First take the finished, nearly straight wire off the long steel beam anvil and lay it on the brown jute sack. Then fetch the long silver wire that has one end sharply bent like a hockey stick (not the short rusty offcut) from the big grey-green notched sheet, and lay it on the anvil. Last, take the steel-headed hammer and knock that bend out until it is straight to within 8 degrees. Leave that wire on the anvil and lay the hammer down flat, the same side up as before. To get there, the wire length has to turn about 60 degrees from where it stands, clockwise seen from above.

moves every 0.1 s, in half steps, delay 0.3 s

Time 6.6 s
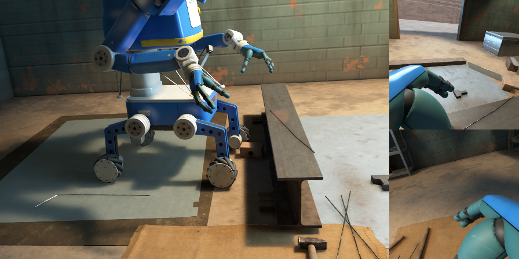C520 R514592571571561465452506412096t515488623i521606624m504606625e414563642 L560593688490566426401503516096t515512623i521394624m504394625e475572780

hold
Rm500498500
Ri498500500m500481499
Ri496500500m500456485
Ri495500500m501445462
Rm502459456
Ri498500500m502482469
Rm501496487
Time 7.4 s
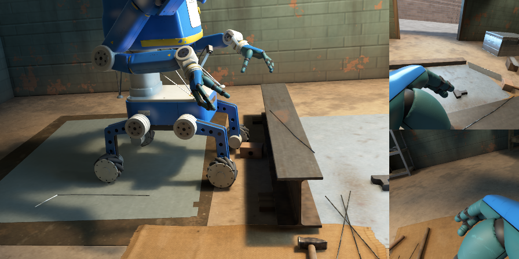C520 R514592571571561465452506412086t515488623i518605624m504572617e414563642 L560593688490566426401503516096t515512623i521394624m504394625e475572780

Rm500499494
Rt500501500i499499500m500500495 Lt500499500i500501500m500501500
R503500504498496500500t500511501i499489501 L503496507504500497500t500489501i500512501m500512500
R508500511496492503500t500514501e496498478 L513492516507498495500t500488501i500514501
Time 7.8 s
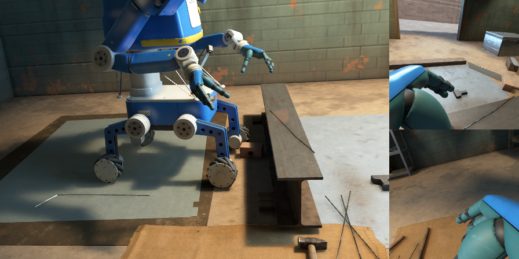C520 R514592571571561465452506412071t515488623i516605624m506544579e414563642 L560593688490566426401503516096t515512623i521394624m504394625e475572780

R518498521493484505500t500514499i500486496e492496469 L526484532517496491500t500486501i500513500m500512500
R528496531488474510500t500511493i500487489e491496465 L540476547524494485500t500487500i500512500m500512500
R538496540486468513500t500513485i501486483e494498469 L548468558531494482500t500488500i500512500m500512500
R541496543484464513500t500510485i501489487e497498464 L553466565533492480500t500488500i500512500m500512500
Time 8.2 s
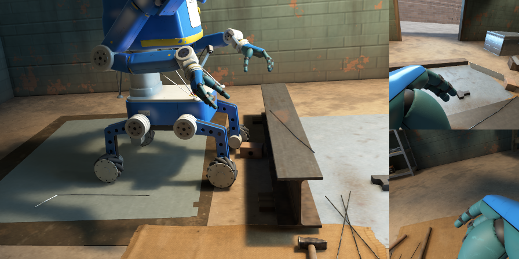C520 R515592573571562467455504411054t515499624i515594625m506544574e413562641 L562592691492569428401504515080t515501624i521407625m504405625e475572780

R543496545484464513500t501511489i502490493e499498462 L557466567535492479500t500489500i500512500m500512500
R543496545482462514500t501512495i501490499e502500457 L558466568535492479500t500490500i500512500m500512500
R543494545482464514500i501488500e506502454 L557466567535492479500t500491500i500505500m500511500
R543494545484464513500t501510499i501489500e509506449 L555466567534492477500t500496500i500504500m500505500
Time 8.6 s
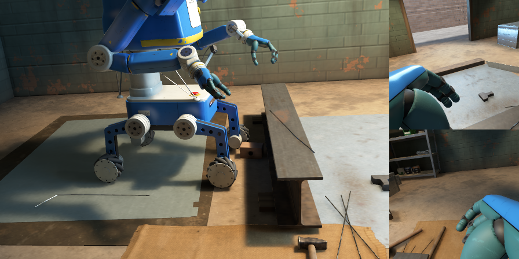C520 R522591580572565476475492403030t516515610i516576608m506544574e412561635 L572587703504582443402513512051t515487625i521422625m504419625e480572783

R541494545484464511500i501495500e512506447 L555468565534492477500t500497500m500503500
R543496545484462513500i501497500 L555468567537492479500t500500499
R543496545484462513500t500499500i500499499 L555468565535490479500t500493499i500505499m500504499
R543494545484464513500t500500498i501492497m500500499 L552470561533492480500t499500500i500501500m500501500
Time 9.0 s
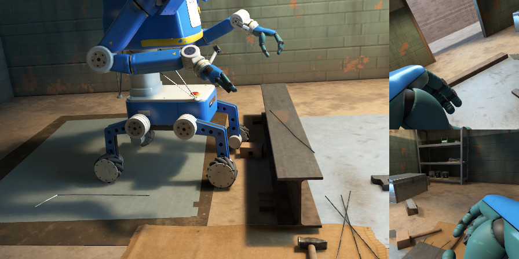C520 R531590590571569486500479402011t517527607i518563608m506544574e412561627 L583581716519591464404524512032t515478625i521430625m504431625e488570787

R543494545484464513500t500501500i500499500m500500501 L545476553527494483500t500495499i500504499m500502499
R543494545484464513500t501504501m500500501e540508433 L534482538522496488500t500501500i500498500m500499500
R545494544484462513500t501503500i500499500m500500501e545508428 L519488523513496492500
R543496545484464513500t501508496i501492496m500500497e552508431 L508494511
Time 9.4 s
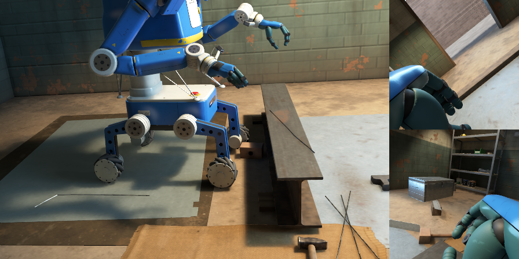C520 R539589599567574494526470408007t517529606i518559606m506544573e416562617 L594575730532594486407534513026t515475624i521434625m504433625e496568791

R543496547484462513500t500501500i500501500m500500499e559510434 Lt500501501
R543494547484462513500m500500501e565510435
R543494545484464513500m500500502e571508436
R543494545484464513500 L498500498
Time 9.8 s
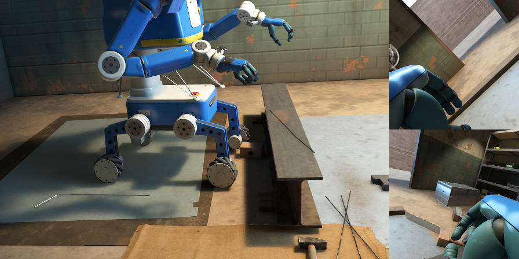C520 R547588608560580501550463422000t518535604i519555605m506543573e423564605 L598573734537593494408538514027t515475624i521432625m504432625e499566793

R545494546484464513500
R545494546484462513500
R545494546484464513500
R543494547482462514500
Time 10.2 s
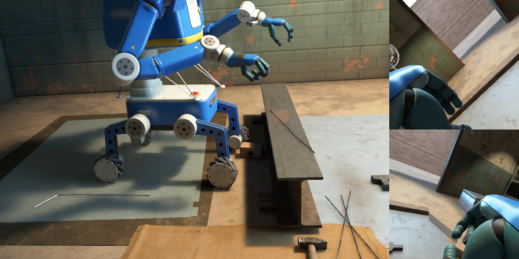C520 R556587617552585506571461441004t518533606i518561607m506543574e436565593 L598573734537593494408538514028t515475625i521432625m504432625e499566793

R543494547482464514500
R543494547485464515500
R545494546485464515500e605484466
R546492548484462513500e606478470
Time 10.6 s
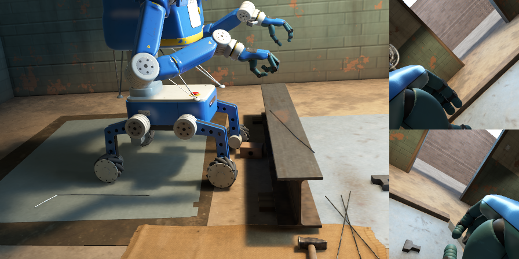C520 R564587626542590507586462465004t518533607i518561607m506543574e452565584 L598573734537593494408538514028t515475625i521432625m504432625e499567793

R543494547484464513500
R541494545486466513500
R536494538488470510500
R526496530491478508500
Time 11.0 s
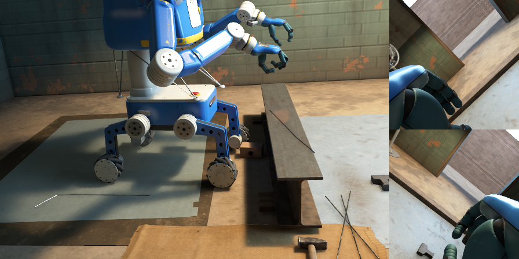C520 R573586636532595506594468491004t518533607i518561607m506543574e472563578 L598573734537593494408538514028t515475625i521432625m504432625e499566793

R516498517495486505500
hold
hold
R498500500
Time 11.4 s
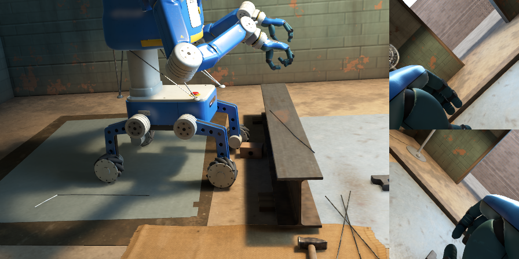C520 R579585642525597503596475510004t518533607i518561607m506543574e487560576 L598573734537593494408538514028t515475625i521432625m504432625e499566793

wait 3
R498504500 L498504500
R498512500e506510499 L498512500e508512500
R498526500e506524499 L498526500e508526500
R500538498e506540499 L500538500e510542500
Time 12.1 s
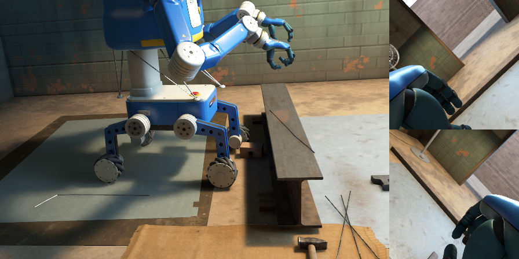C520 R579585643524597503596476512004t518533607i518561607m506543574e489559576 L598573734537593494408538514028t515475625i521432625m504432625e499566793

R500550500e502548502 L500550500e506548497
R500560500e499552504 L500560500e501552496
R498556500e501550504 L498556500e501550496
R498552500e500550502 L498552500e501550496
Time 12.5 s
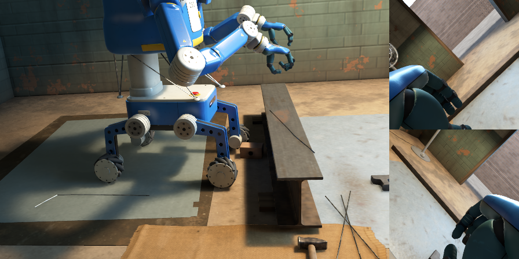C520 R579590643524597503596476512004t518533607i518561607m506543574e489563576 L598578734537593494408538514028t515475625i521432625m504432625e499570793

R498544500e504548501 L498546500e506548497
R500544500e504546501 L498546500e508548499
R500548500e502548502 L498548500e506550499
R500550500e502548502 L500548500e506550497
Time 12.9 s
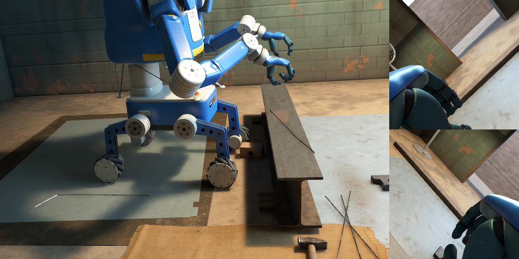C520 R579601643524597503596476512004t518533607i518561607m506543574e488573576 L598589734537593494408538514028t515475625i521432625m504432625e498580793

R498548500e502548502 L500548500e506548497
R498544500e504546501 L500546500e506548499
R498546500e502546502 L498546500e506548499
R500546500e504546501 L498544500e506548499
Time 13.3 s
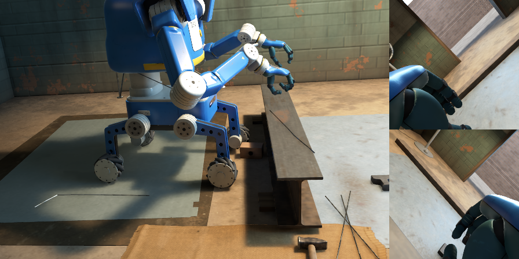C520 R579611643524597503596476512004t518533607i518561607m506543574e488582577 L598599734537593494408538514028t515475625i521432625m504432625e498590793

R500548500e502548502 L498546500e506548499
R500546500e502548502 L500546500e506548499
R500540498e504544499 L500540500e508546500
R498528500e508538499 L500530500e512540500
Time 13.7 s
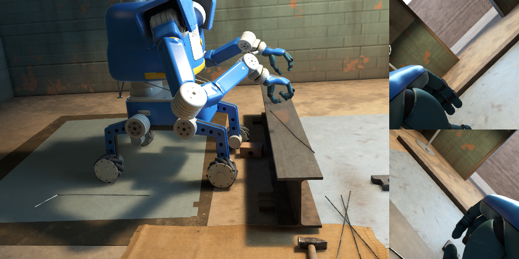C520 R579620643524597503596476512004t518533607i518561607m506543574e488591576 L598607734537593494408538514028t515475625i521432625m504432625e498599793

R498514500 Le510524500
L498504500
L498500500
hold
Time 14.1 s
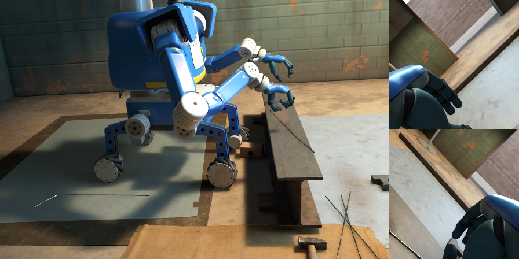C520 R579627643524597503596476512004t518533607i518561607m506543574e489600576 L598615734537593494408537514028t515475625i521432625m504432625e499607793

R500502500
hold
R500506500
R502518500499502504500
R504534499500502508500
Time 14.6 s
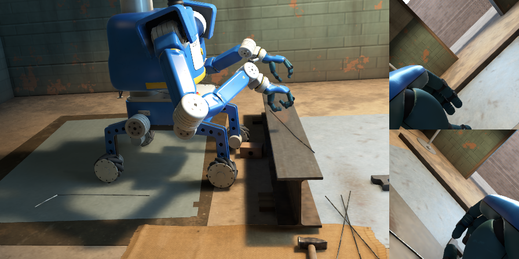C520 R579627643524597503596476512004t518533607i518561607m506543574e489601576 L598615734537593494408538514028t515475625i521432625m504432625e499608793

R508550500498504513500
R506558501499504514500
R506556501498504511500
R502548500499502506500
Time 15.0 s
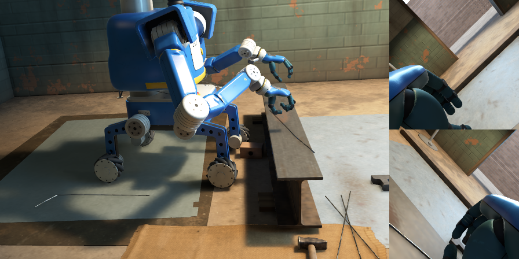C520 R580631643521598502597479511004t518533607i518561607m506543574e490601577 L598615734537593494408538514028t515475625i521432625m504432625e499608793

R500538500
R500528500
R500516500
R500504500500500500500
